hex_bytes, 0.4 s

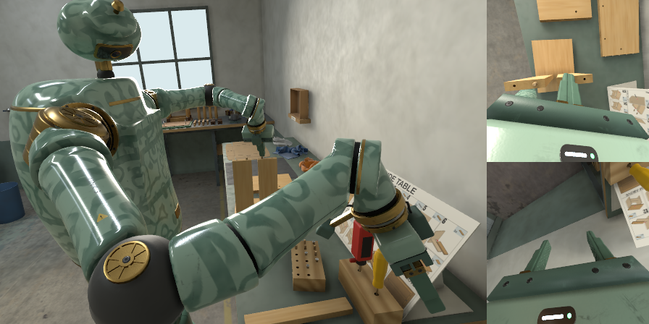R 244 316 326, 49 87 -8, 17 0 99, 70. L 53 316 1023, 14 90 41, 96 -1 -29, 0. Base. Camera 1443, -2 32 95, 100 7 0

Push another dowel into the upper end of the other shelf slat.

7FD8038058008008005DB8898076AA7FA7FA804FFF800800800
